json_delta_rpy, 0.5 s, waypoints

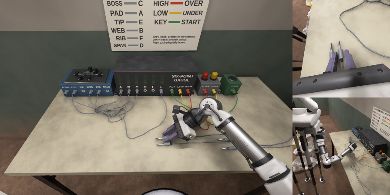R 577 52 816, -30 58 -75, 89 45 -1, 22. Base. Head 20 44. Camera 248 28 1355, 68 24 -69, 34 -94 0

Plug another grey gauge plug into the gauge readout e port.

{"arm": {"position": {"x": -0.1, "y": 0.0, "z": 2.5}, "rotation": {"roll": 0.0, "pitch": 0.0, "yaw": -0.5}, "grip": 0.00}, "base": {"forward": 0.2, "left": 0.1, "turn_left": 0.0}}
